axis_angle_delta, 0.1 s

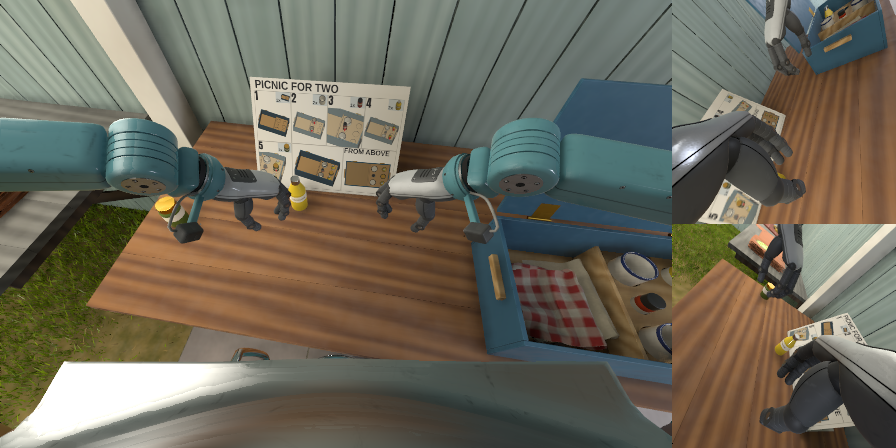R 386 -122 222, 0 -1 -100, 57 82 0, 46, tips 15 16 125, 21 77 125, 4 77 126. L 386 129 222, 0 0 -100, -58 82 0, 34, tips 15 -22 124, 21 -71 126, 4 -71 126. Base. Head 0 57. Camera 114 1 628, 54 0 -84, 0 -100 0

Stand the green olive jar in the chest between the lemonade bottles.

right position: 0.0 -0.1 0.0; rotation: 0.90 -0.43 0.00 0.1; gripper: 4.6; thumb: 0.0 -0.1 0.0; index: 0.0 0.0 0.0; middle: 0.0 0.0 0.0
left position: 0.0 -0.1 0.0; rotation: 0.95 -0.31 0.05 0.1; gripper: 3.4; thumb: 0.0 0.0 0.0; index: 0.0 0.0 0.0; middle: 0.0 0.0 0.0
base: 0.9 3.6 0.6
head: -0.1 -0.2
